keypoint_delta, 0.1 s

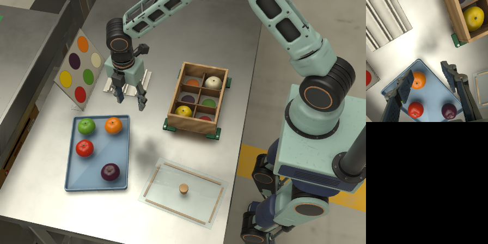R -163 1051 773, 1 100 -1, 91 -1 -41, 64. Base. Camera 1174, 0 84 55, 100 0 0

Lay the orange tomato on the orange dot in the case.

R458508478495499492501501508 B500500500
